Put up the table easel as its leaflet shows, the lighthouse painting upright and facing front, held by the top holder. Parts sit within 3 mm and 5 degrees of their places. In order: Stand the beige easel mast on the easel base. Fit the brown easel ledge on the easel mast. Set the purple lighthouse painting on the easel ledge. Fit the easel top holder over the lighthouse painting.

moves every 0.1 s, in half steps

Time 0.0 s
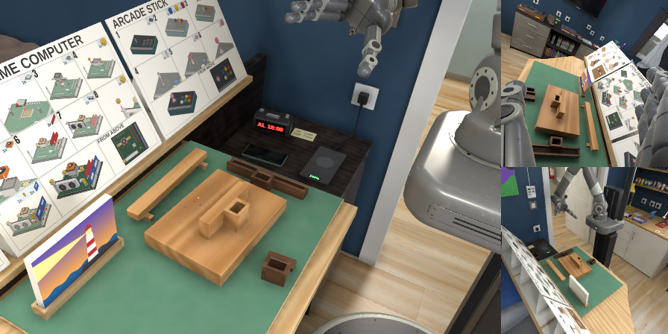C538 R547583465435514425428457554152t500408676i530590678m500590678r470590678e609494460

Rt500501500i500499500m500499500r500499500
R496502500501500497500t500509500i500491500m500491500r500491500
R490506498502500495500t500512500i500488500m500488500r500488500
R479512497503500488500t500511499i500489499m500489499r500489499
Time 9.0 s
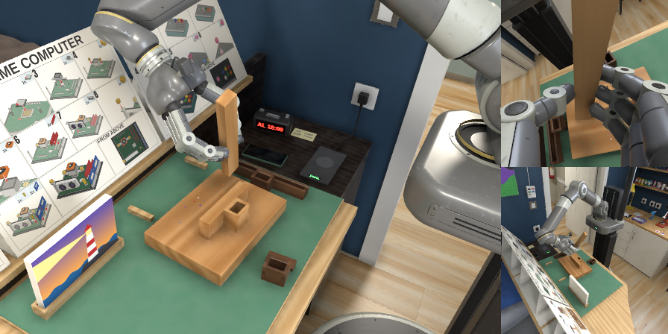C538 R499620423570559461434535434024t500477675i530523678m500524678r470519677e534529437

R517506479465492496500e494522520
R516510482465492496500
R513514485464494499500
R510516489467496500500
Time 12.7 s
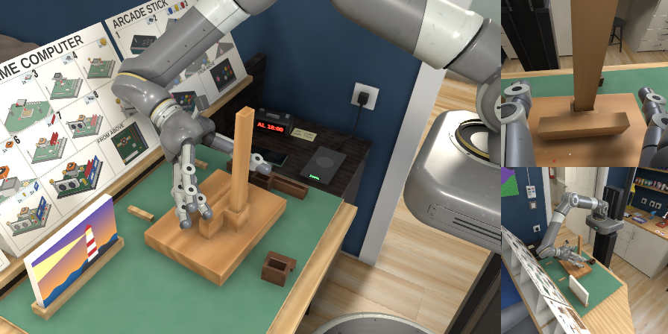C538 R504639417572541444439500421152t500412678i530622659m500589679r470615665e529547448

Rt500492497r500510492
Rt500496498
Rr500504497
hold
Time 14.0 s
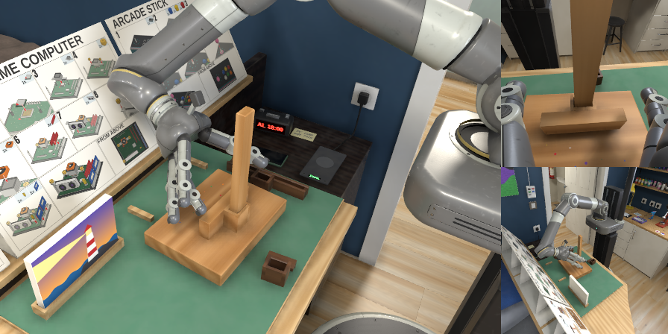C538 R501638419572541444439500421152t500408676i530625657m500590678r470625656e529548449

R474484525505508502500e501500502
R480484524506512504500t500505500m500495500
R490488518509516505500t500513500m500488500
R501496517511520506500m500488500
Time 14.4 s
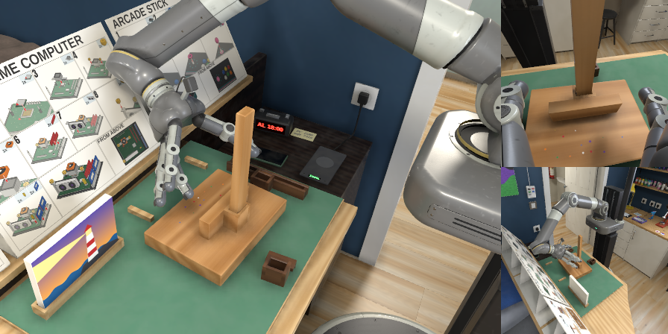C538 R497635424567545441433502426152t500410676i530625657m500587678r470625656e530546450

R508500518511524506500t500510500m500489500
R514502520511526506500t500508500m500489500
R517504523511526506500t500507500m500489500
R521506526511524506500t500506500m500489500
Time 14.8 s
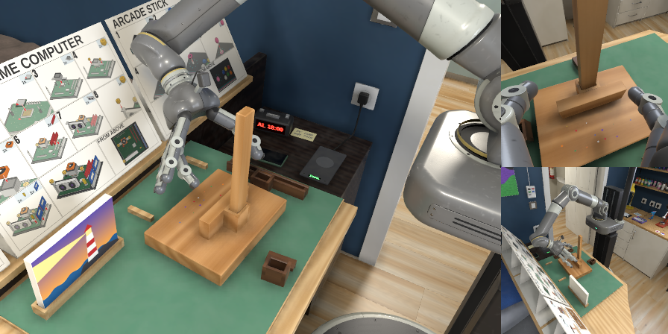C538 R499635428551554433419505442122t500425676i530625657m500570678r470625656e536535452

R524510529510524507500t500506500m500489500
R525512530510526507500t500507500m500488500
R527512534510526507500t500508500m500488500
R530512537509526505500t500508499m500488500
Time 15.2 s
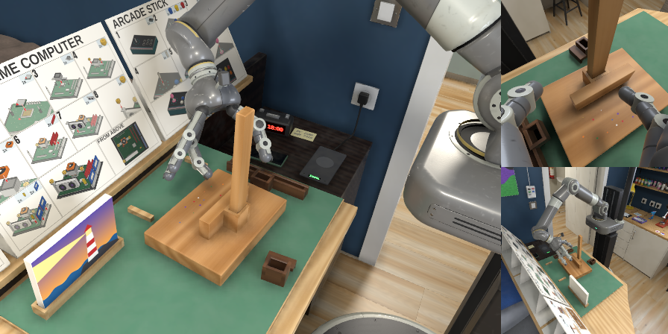C538 R504638435535561429409505459101t500432676i530625657m500556678r470625656e543526454

R530514537509526505500t500509499m500488500e527470507
R531516539509526505500t500509500m500488500e527472507
R532516536507526506500t500509500m500495500e530476513
R533516538505526506500t500510500m500495500e529480515
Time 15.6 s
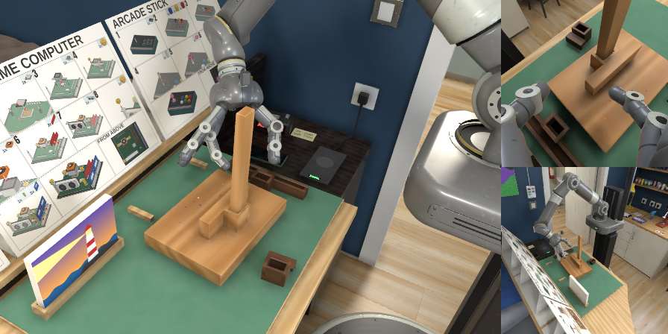C538 R511642443518566427402503479079t500441676i530625657m500544678r470625656e550520457

R531516539504526505500t500510500e527482516
R530514537504526505500t500510500
R528514533504526505500t500501500m500498500
R528514531504526505500t500506499i500498502m500488498r500497503
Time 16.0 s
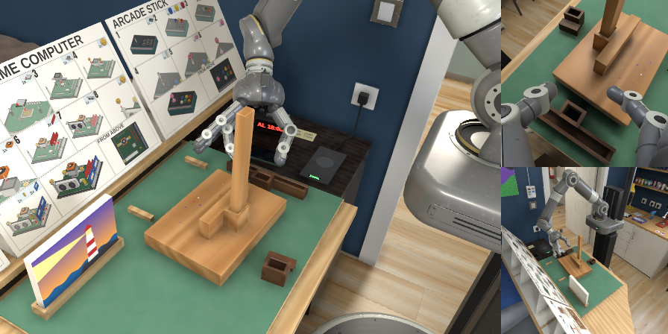C538 R517645451500568427400500500067t500451676i530625657m500541678r470625656e556517461

R527514530502526505500t500503500i500500499m500499500r500499500
R524514524502528505500t500505500m500502500
R521514521502528504500t500502500i500500499m500502500
R519512518500526504500t500503500i500505496m500503500r500505496
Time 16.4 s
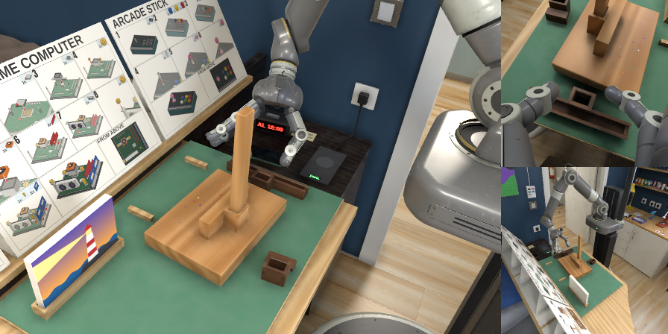C538 R522649457482569430402496521062t500454676i530620661m500539678r470620661e562515465

R515510513501526506500i500505496r500505496
R513510509500526504500
R509508505498524505500i500502498
R505506502498520505500t500501500
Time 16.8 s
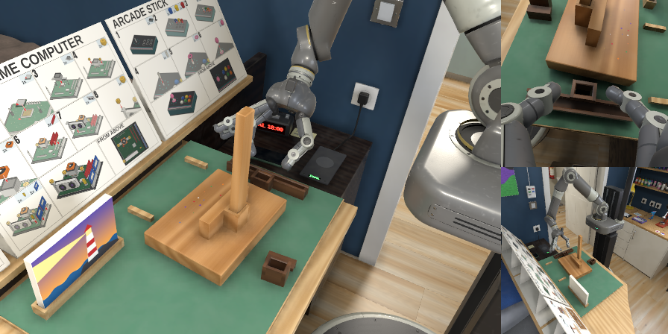C538 R524651460466567435409493540061t500456676i530624657m500540678r470624657e567514469

R503504501499514503500
R502502499501508502500
R502502499
hold
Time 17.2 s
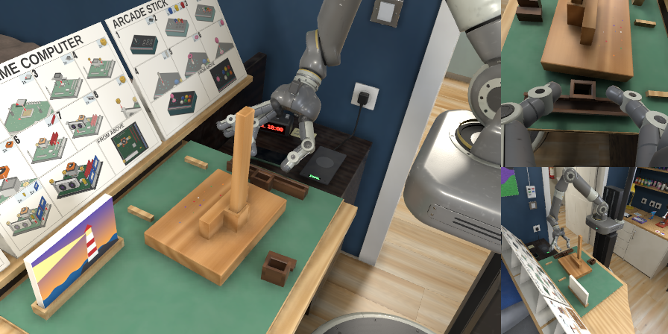C538 R525652460460567437412491546061t500456676i530624657m500540678r470625657e569514470

hold
hold
R497506497
R495512494498502501500
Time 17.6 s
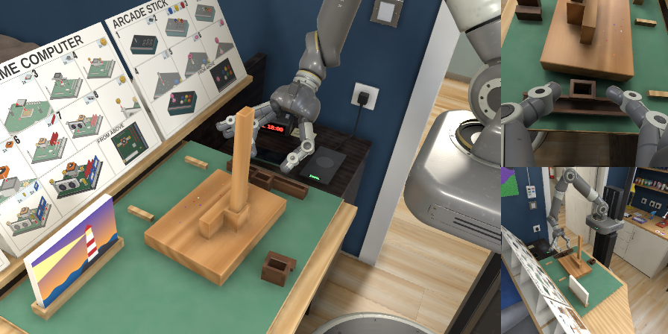C538 R524653459460567437412491547061t500456676i530624657m500540678r470625657e568514470

R493520490
R490528487
R488532483
R490532483
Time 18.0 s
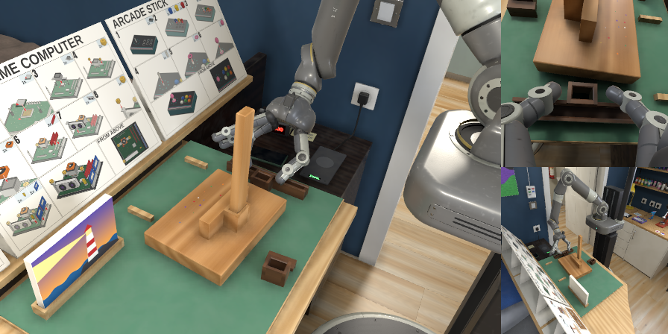C538 R522659456460566437412491547061t500456676i530625657m500540678r470625657e565519473

R492526486
R493520490t500504500m500496500
R497512493t500512500m500488500e488508497
R498504496t500512500
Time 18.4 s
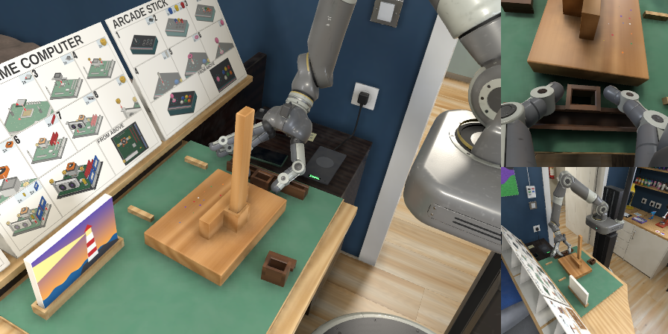C538 R521663454460566437412491547049t500462676i530625657m500534678r470625657e563522474

R500502500t500512500m500488500
Rt500503499m500497499
Rt500510497i500495504m500483495r500497502
Rt500520493i500493506m500469488r500494505
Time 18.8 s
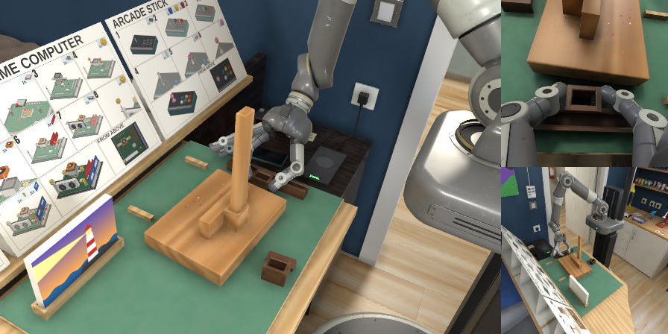C538 R521663454460566437412491547041t500466676i530624658m500530678r470624658e562522473

Rt500525491i500493506m500463484r500493506
Ri500492506r500492506
Rt500526491i500492506m500462484r500492506
Ri500492506r500492506
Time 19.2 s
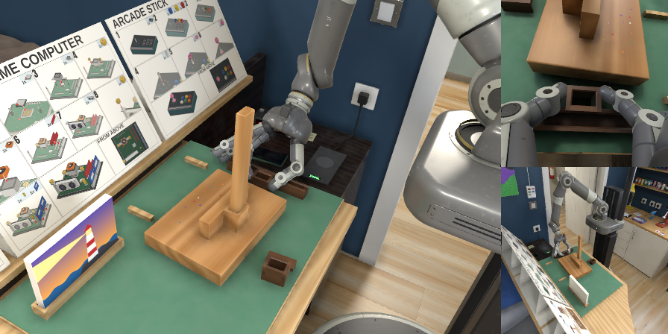C538 R521663454460566437412492547038t500467675i530613666m500529677r470614666e562522473

R500498500i500492505r500492505
R500494500i500492505r500492505
R500486500i500493504r500492505
R499468498500496500500i500492504r500492505
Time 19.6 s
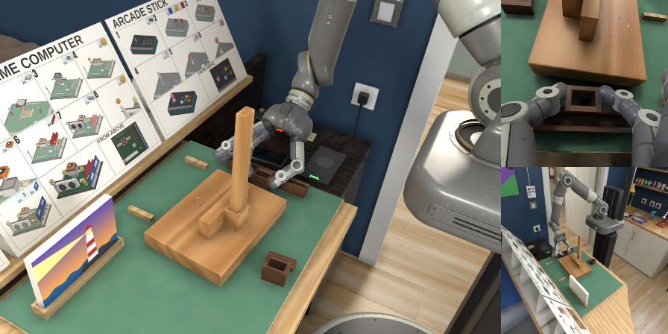C538 R521661454460566437412491547038t500467675i530604672m500528677r470609669e563521473

R501450497500490500500
R500432496500482500500i500494503r500492505
R498418495497474499500i500494503
R494408492497468499500
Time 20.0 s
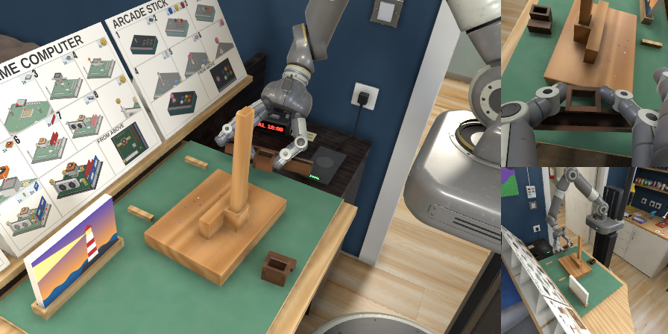C538 R521644453470566431406492533038t500467675i530596676m500528677r470609669e566512465

R488404488500466500500
R484402485500464500500
R481402482497464499500
R473404479497464499500
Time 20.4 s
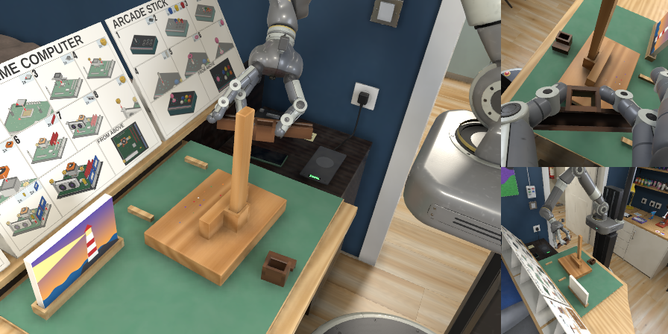C538 R518623450489567426401491507038t500467675i530595677m500528677r470609669e571503456

R470408477497464499500
R468412473497464499500e491490471
R467416471497464499500e488496475
R467422467499462498500
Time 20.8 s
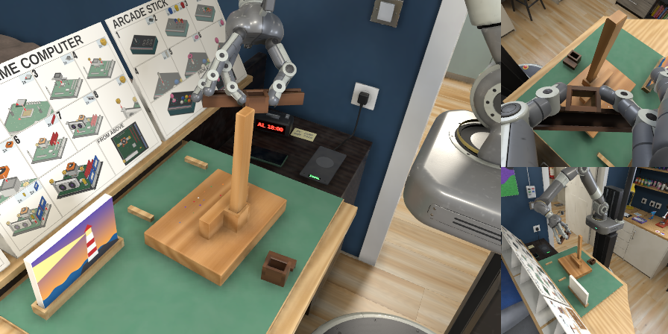C538 R511603444510567426402492480038t500467675i530595677m500528677r470609669e570500449

R468426464498462501500
R470434459498464501500
R473444455497464499500
R478452451497464499500
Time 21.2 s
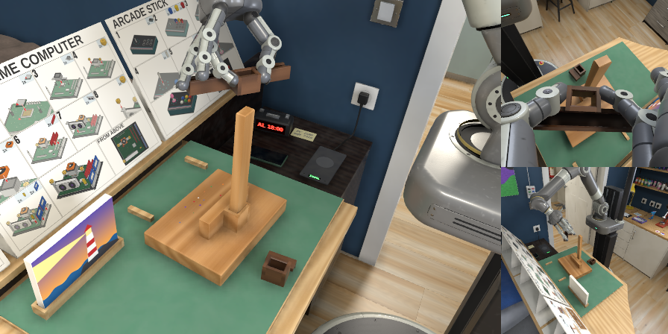C538 R506589435530566431412492454038t500467675i530595677m500528677r470609669e567500446

R482462451499466498500
R489472448499464498500
R497482446500464500500
R503492448498466501500
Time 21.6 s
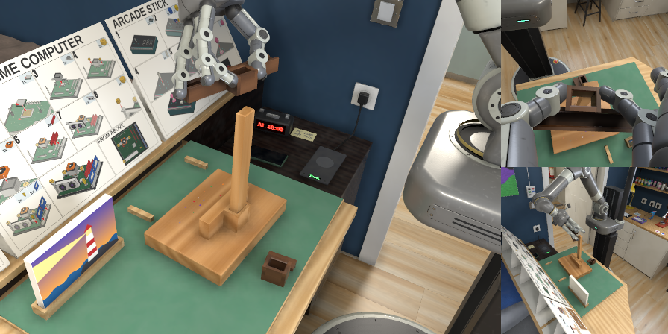C538 R505584423547567442428492431038t500467675i530595677m500528677r470609669e562502442

R506500451497466499500
R509506461499470498500
R508510470500476500500
R507508481500482500500
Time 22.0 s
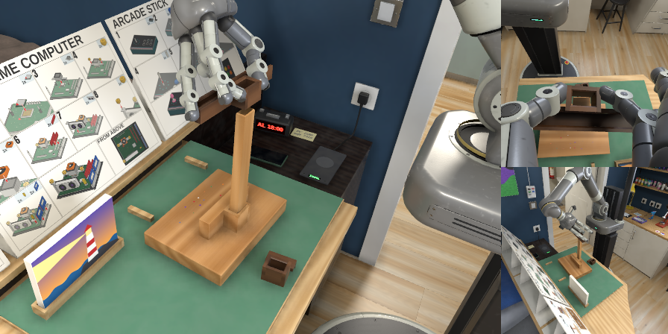C538 R507586415559566453444492418038t500467675i530595677m500528677r470609669e558504439

R505504491500488500500
R501502497
hold
hold
R500504500501500502500
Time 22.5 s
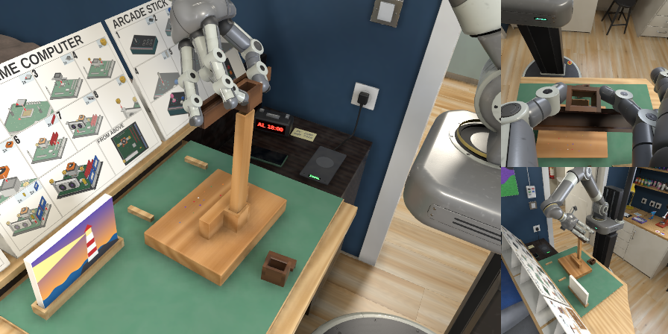C538 R507586415560566455447492416038t500467675i530595677m500528677r470609669e557504439

R503506501
R504508500502500504500
R503512501501500506500
R500512500
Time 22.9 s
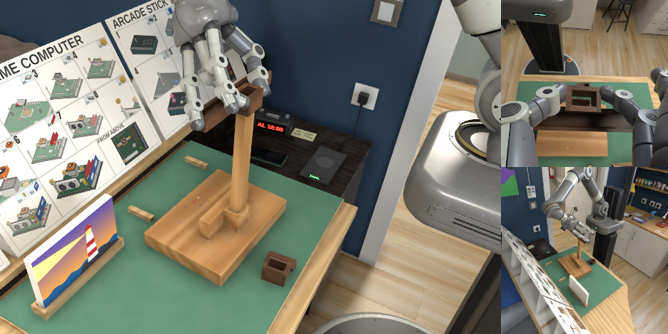C538 R507588415559568456447491415038t500467675i530595677m500528677r470609669e558504438

R500514500
R500516500
R501520502
R501534502
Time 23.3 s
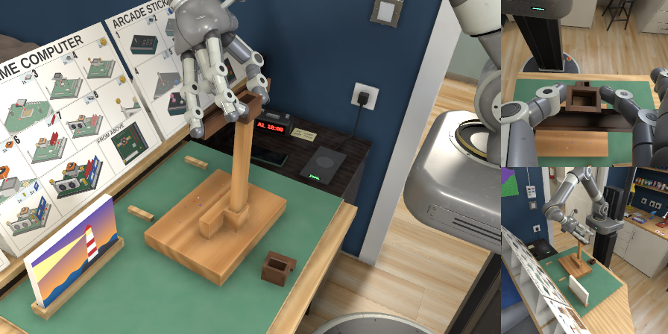C538 R507592415558568456447490415038t500467675i530595677m500528677r470609669e557505439

R500550500
R499566498
R500576500e474522501
R500580500
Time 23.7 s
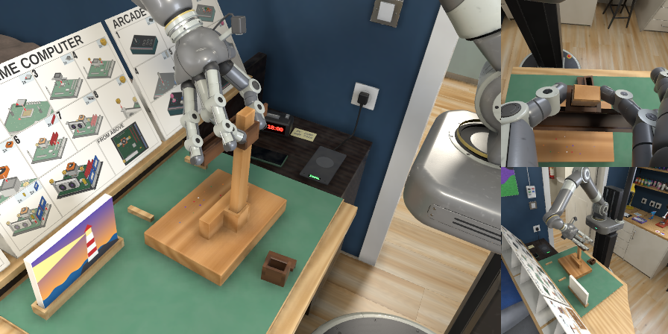C538 R507604415559568456447491415038t500467675i530595677m500528677r470609669e552509440

R500582500
R501584502
R501582502
R500580500
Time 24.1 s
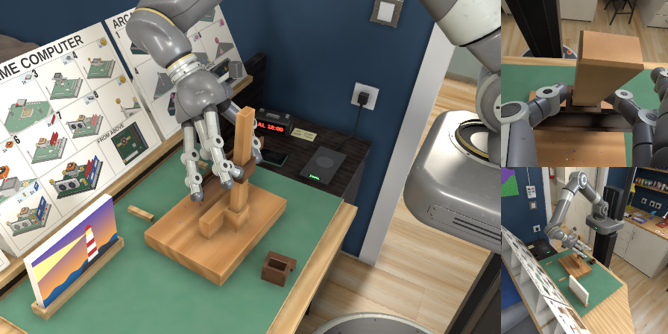C538 R507623415559568456447491415038t500467675i530595677m500528677r470609669e544518442

R500578500
R500566500
R500548500
R502532499
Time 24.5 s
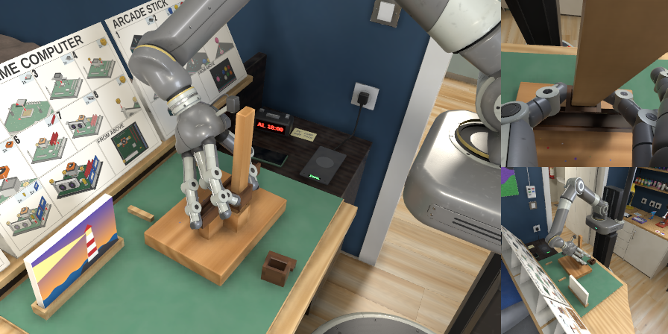C538 R507640415559568456447491415038t500467675i530595677m500528677r470609669e539526444

R500520500
R501510502
R501506502
hold
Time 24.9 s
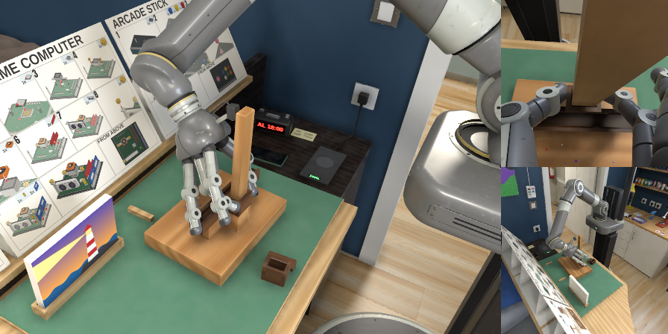C538 R507643415558568456447491416038t500467675i530595677m500528677r470609669e538527444

hold
R501502502t500513497m500480494r500496502
R501500502t500501500m500499500r500500501
Rt500498500m500501500
Rt500497500m500502500
R502500499t500496500m500503500r500499501
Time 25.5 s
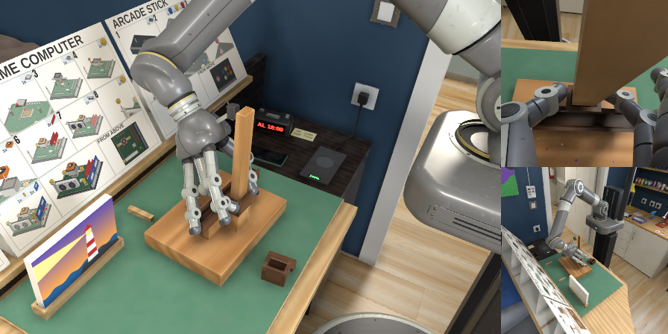C538 R507643415558568456447490416044t500464676i530595677m500531678r470610669e538527444

Rt500492500i500509496m500509500r500502498
Rt500490500i500517491m500510500r500503497
Rt500490500i500517490m500507500r500512490
Rt500492500i500515490r500514488
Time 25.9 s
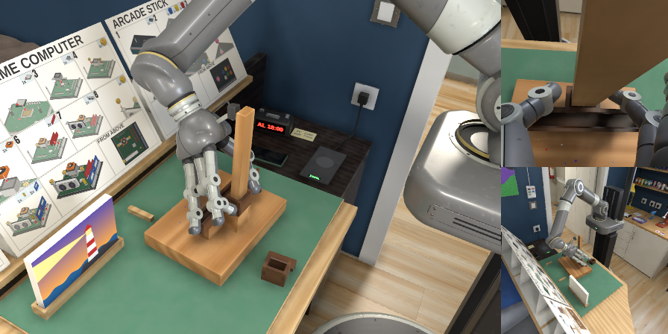C538 R507643415558568456447490416062t500455676i530610668m500540678r470614666e538527444

R499500503t500494500i500513490r500515488
R495494504i500512491r500508493
R490488507t500498500i500508493r500504497
R482478513502502499500t500501500i500505496r500504496
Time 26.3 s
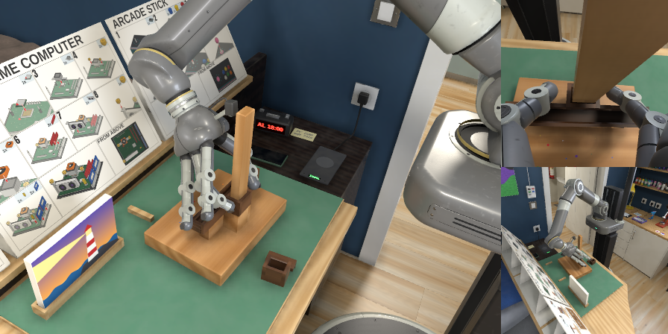C538 R506642415558568456447490416066t500451676i530622659m500540678r470621660e538527444

R475470518503504501500t500503500
R470466520505510502500t500505500r500502498
R466464522508514503500t500504500m500496500r500501499
R466466518511520504500t500511500m500488500
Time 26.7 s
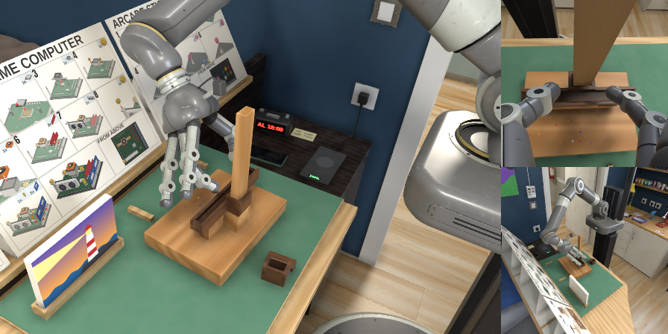C538 R498633420553572455440494420060t500455676i530625657m500539678r470625657e540524444

R466472511513526505500t500512500m500488500
R463478506516530506500t500512500m500490500
R459480501516532506500t500511500
R456484496513532505500t500505499i500499501m500491498r500498502e508480479
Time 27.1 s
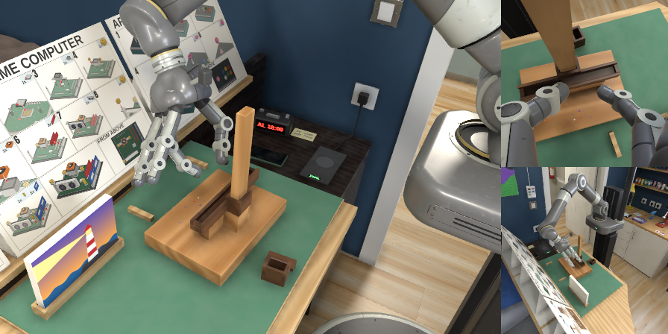C538 R489629421539579453423500436036t500468676i530625657m500527678r470625657e543519442

R454488490511532506500t500502500i500500499m500499500r500501500
R452490482512532508500t500504499i500499500m500493498r500499501
R451490479510532508500t500511497i500497503m500485495r500495504
R452492471508532507500t500501500i500503497m500499500r500499500
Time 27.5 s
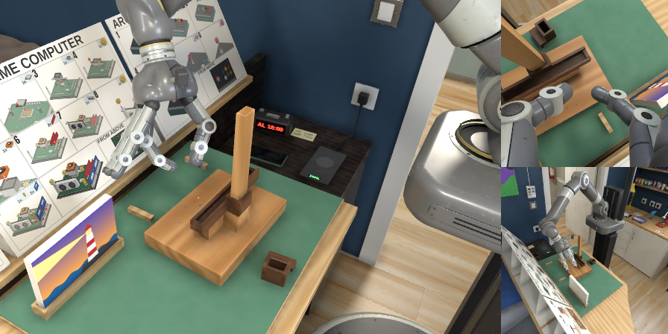C538 R478626417523584452410501457018t500474674i530620661m500516675r470619662e544516437

R453494469507534506500t500499501m500507502r500504496
R451496465508534507500r500507494
R453496464508534507500
R453496464505534506500
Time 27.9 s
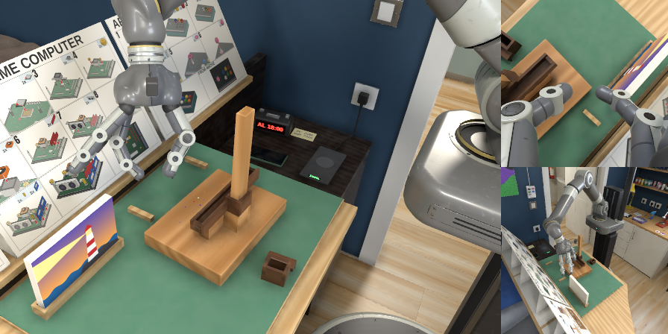C538 R468626410509587452402499479030t500472676i530624657m500525678r470623659e545513432

R451498465503536507500
R453500469502536508500
R455500470502534508500
R458504475502534508500
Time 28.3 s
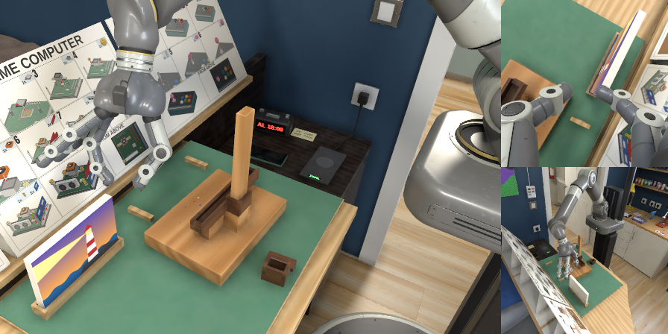C538 R456626402491588454401494510031t500472676i530625657m500526678r470625657e545512427

R461506478500534509500
R468510482497534508500
R473512484497534508500
R480512489497530508500
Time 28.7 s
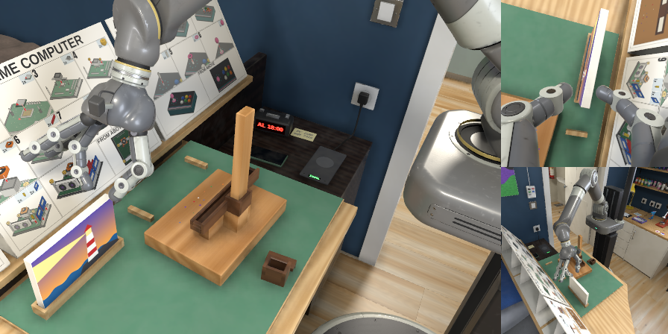C538 R448628399475587457407490535031t500472676i530625657m500526678r470625657e546510423

R486512493497524508500
R491510495498518505500
R497506497499512503500
R499504498
